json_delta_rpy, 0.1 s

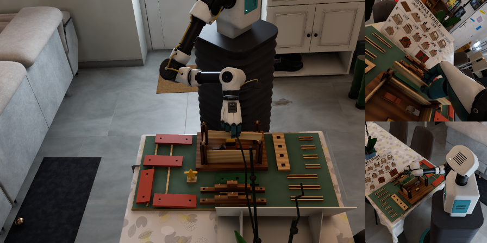R 373 -436 209, -2 -4 -100, 74 -68 1, 2, tips 15 37 124, 24 54 126, 6 53 125, -10 43 55, -22 42 51. Base. Camera 1121 -1241 1254, -60 45 -66, 66 75 -9

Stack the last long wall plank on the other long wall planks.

{"arm": {"position": {"x": -2.8, "y": -1.2, "z": -6.2}, "rotation": {"roll": -0.1, "pitch": 0.1, "yaw": 0.0}, "grip": 0.00, "thumb": {"thumb_x": -1.6, "thumb_y": -0.2, "thumb_z": -0.3}, "middle": {"middle_x": -0.4, "middle_y": -1.1, "middle_z": -0.4}}}
